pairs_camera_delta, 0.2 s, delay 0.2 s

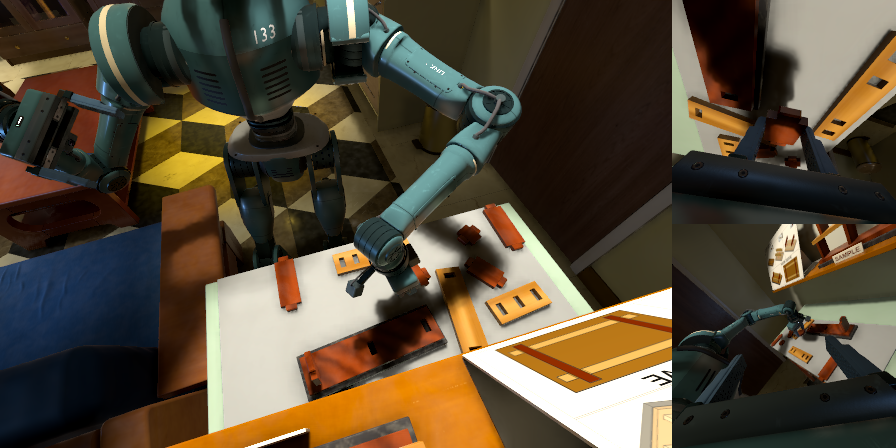R -375 -123 482, 96 27 0, -26 95 -14, 110. L 147 116 652, 39 42 82, -35 -75 56, 49. Base. Camera 705, -7 -57 -82

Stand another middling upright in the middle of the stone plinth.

R: position x=+0 y=+0 z=+0 | L: position x=-16 y=+8 z=-37 rotation rx=-5.8 ry=-12.9 rz=+9.5 grip=-10
